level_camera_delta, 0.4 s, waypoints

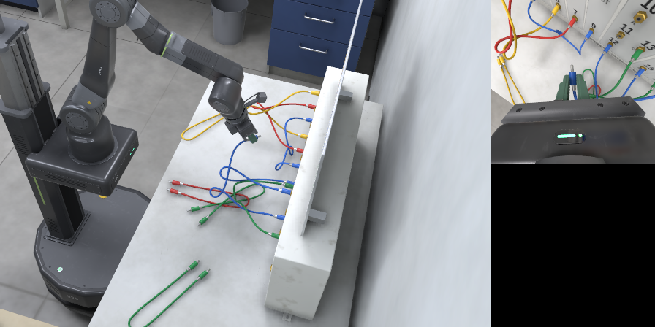R 92 1182 1113, 40 90 19, 42 0 -91, 13. Base. Camera 2190, 5 76 65, 100 -6 0

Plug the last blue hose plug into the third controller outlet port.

R575494522500560498487 B500500500
